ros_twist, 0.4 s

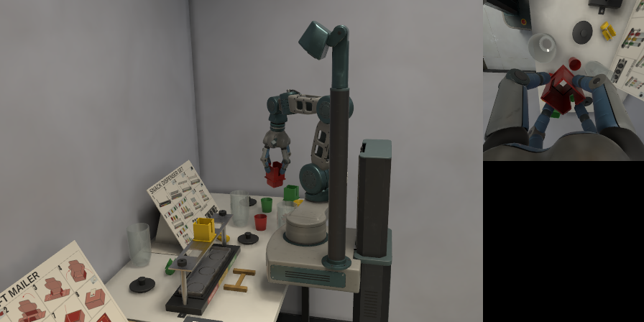R 238 -325 294, 9 -11 -99, 76 -63 14, 71, tips 0 -45 158, 36 0 162, 0 45 158, -35 0 162. Base. Camera -183 1470 851, 29 -92 -28, -96 -29 -4

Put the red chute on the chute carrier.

twist: {linear: {x: 0.224, y: 0.046, z: 0.061}, angular: {x: 0.01, y: -0.05, z: 0.22}}
gripper: {position: 0.071}
thumb: {thumb_x: 0.000, thumb_y: 0.000, thumb_z: 0.000}
index: {index_x: 0.000, index_y: 0.000, index_z: 0.000}
middle: {middle_x: 0.000, middle_y: 0.000, middle_z: 0.000}
ring: {ring_x: 0.000, ring_y: 0.000, ring_z: 0.000}
cmd_vel: {linear: {x: 0.000, y: 0.000}, angular: {z: 0.000}}
